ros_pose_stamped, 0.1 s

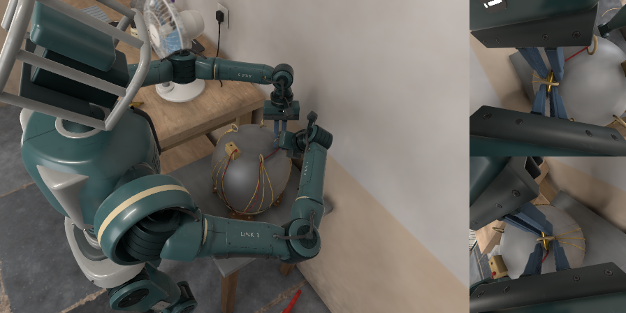R 549 -43 302, 4 63 -77, 80 -48 -36, 22. L 569 -12 310, -7 -24 -97, -78 62 -10, 10. Base. Camera -4 -539 1118, 38 51 -77, 83 -56 4
right_pose: {position: {x: 0.5489, y: -0.0431, z: 0.3020}, orientation: {x: -0.845, y: -0.415, z: -0.166, w: 0.293}}
right_gripper: {position: 0.0217}
left_pose: {position: {x: 0.5693, y: -0.0116, z: 0.3096}, orientation: {x: 0.425, y: -0.896, z: 0.095, w: 0.084}}
left_gripper: {position: 0.0095}
base: {forward: 0.0000, left: 0.0000, turn_left: 0.000}

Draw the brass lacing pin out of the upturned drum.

right_pose: {position: {x: 0.5473, y: -0.0514, z: 0.3151}, orientation: {x: -0.837, y: -0.437, z: -0.174, w: 0.279}}
left_pose: {position: {x: 0.5764, y: -0.0011, z: 0.3126}, orientation: {x: 0.429, y: -0.894, z: 0.095, w: 0.084}}
left_gripper: {position: 0.0000}
base: {forward: -0.0003, left: 0.0002, turn_left: 0.000}
